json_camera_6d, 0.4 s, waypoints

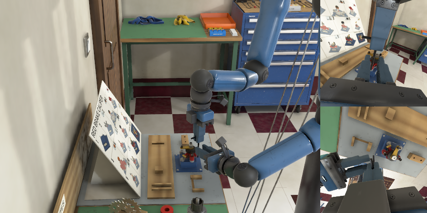R 137 112 1318, 1 88 47, -51 -40 76, 4. L 149 156 1322, -51 -24 83, 86 -25 45, 20. Base. Camera 881, -1 -88 -47
{"right": {"position": [0.137, 0.112, 1.318], "rotation": [-0.857, 0.246, -0.452, -0.515, -0.399, 0.759], "gripper": 0.004}, "left": {"position": [0.149, 0.156, 1.322], "rotation": [-0.094, -0.938, -0.334, 0.857, -0.247, 0.452], "gripper": 0.020}, "base": [0.000, 0.000, 0.000]}

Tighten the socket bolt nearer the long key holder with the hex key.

{"right": {"position": [0.138, 0.112, 1.318], "rotation": [-0.857, 0.246, -0.452, -0.515, -0.400, 0.758], "gripper": 0.000}, "left": {"position": [0.161, 0.162, 1.300], "rotation": [-0.094, -0.938, -0.333, 0.857, -0.246, 0.452], "gripper": 0.020}, "base": [0.000, 0.000, 0.000]}
